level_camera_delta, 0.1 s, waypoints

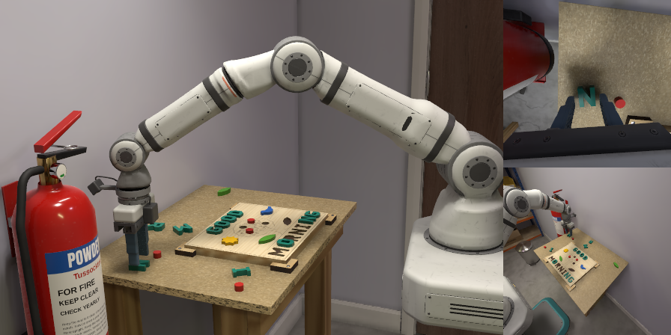R -253 549 1222, 0 100 0, 22 0 97, 40. Base. Camera 579, -1 29 96, 100 3 0

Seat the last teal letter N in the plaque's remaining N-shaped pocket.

R500509499500501500500 B500500500
